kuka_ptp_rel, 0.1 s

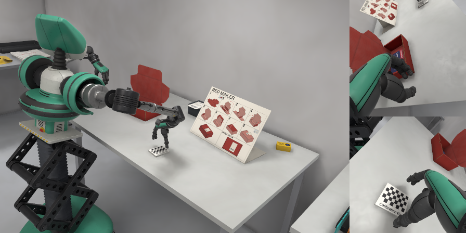R joints 47 109 -63 105 141 -63 -97, 331 -437 65, 0 1 -100, 23 97 1, 94, tips 15 -8 124, 23 101 126, 7 101 125, -10 40 66, -22 39 60. L joints 63 58 -37 101 102 -88 -43, 483 221 179, -1 0 -100, -18 98 0, 26, tips 15 -26 124, 24 -67 125, 6 -67 126, -10 -40 66, -21 -39 60. Torso joints 217. Base. Camera -750 -1334 858, 73 55 -42, 62 -78 6

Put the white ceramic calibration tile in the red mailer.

R: PTP_REL {A1 -0.38, A2 -0.89, A3 -0.74, A4 -0.45, A5 -0.24, A6 1.05, A7 -0.39}
R: GRIP(94.7)
L: GRIP(25.5)
